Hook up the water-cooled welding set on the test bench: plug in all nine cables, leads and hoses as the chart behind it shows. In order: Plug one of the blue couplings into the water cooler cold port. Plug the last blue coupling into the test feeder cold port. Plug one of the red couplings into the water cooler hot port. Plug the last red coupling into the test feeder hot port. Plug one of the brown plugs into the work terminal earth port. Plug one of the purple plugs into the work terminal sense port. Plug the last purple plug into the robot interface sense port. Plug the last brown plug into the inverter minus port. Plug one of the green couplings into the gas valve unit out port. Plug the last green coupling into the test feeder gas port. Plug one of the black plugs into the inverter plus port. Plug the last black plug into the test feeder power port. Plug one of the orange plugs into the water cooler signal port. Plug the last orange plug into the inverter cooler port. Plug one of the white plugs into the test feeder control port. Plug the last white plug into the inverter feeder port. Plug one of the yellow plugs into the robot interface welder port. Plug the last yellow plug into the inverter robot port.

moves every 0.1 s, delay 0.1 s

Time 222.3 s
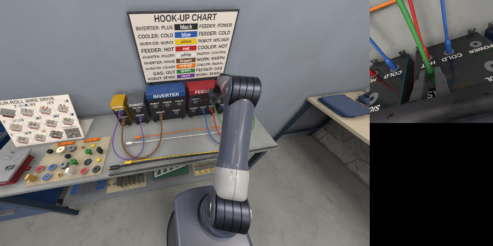C548 R555641428493593535402499481016e548555330 E492548

hold
hold
R500499504
R501499499
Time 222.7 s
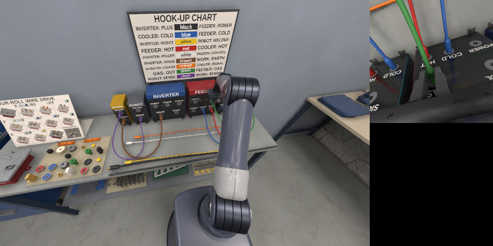C548 R555641429493594534402499481016e548556332 E492548

R501499497
hold
hold
R501498498500500500510
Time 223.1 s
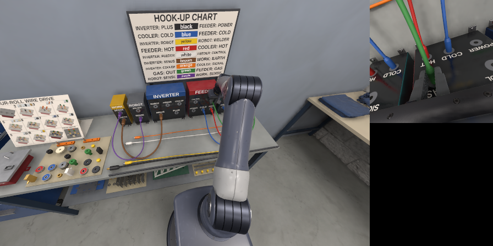C548 R555641427493593537402500482016e549554329 E492548

R501498498500500500509
hold
R500500499
R499497497500500500503
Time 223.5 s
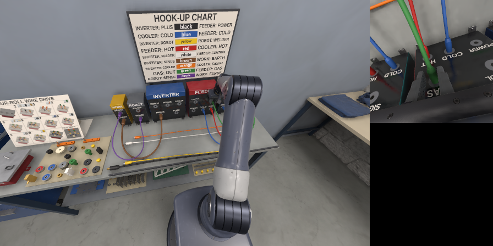C548 R555641427493593536402500482025e549554329 E492548

R497483485
R493470472500499500500
R479478466501495500500
R464496467500490500500
